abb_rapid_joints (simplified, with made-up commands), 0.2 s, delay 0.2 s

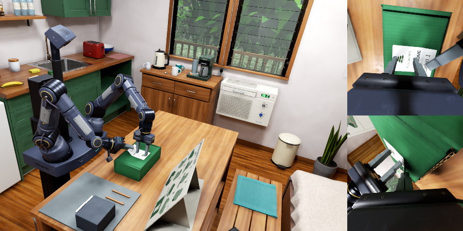R joints -24 27 -18 125 113 39 -34, 471 1 104, 51 76 -40, -62 0 -78, 0. L joints -21 46 4 70 -15 70 -60, 540 4 94, -1 -14 -99, -100 1 1, 44. Torso joints 441. Base. Camera 1081 -999 899, -32 84 -44, 91 39 10
T_ROB_R: MoveAbsJ [-24.2,27.5,-18.0,125.1,113.1,39.4,-33.9], v10, fine, tool0;
T_ROB_R: g_MoveTo 0.4;
T_ROB_L: MoveAbsJ [-21.4,46.5,4.4,69.5,-14.9,70.4,-59.8], v10, fine, tool0;
T_ROB_L: g_MoveTo 44.4;
Set_torso [441.2];
Set_base [0.0,0.0,0.0];

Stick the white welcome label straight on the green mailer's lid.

T_ROB_R: MoveAbsJ [-24.2,27.4,-18.0,125.1,113.0,39.3,-33.6], v10, fine, tool0;
T_ROB_R: g_MoveTo 15.4;
T_ROB_L: MoveAbsJ [-22.0,44.6,3.8,73.9,-16.5,64.8,-58.5], v100, fine, tool0;
T_ROB_L: g_MoveTo 44.5;
Set_base [0.0,-0.1,0.0];
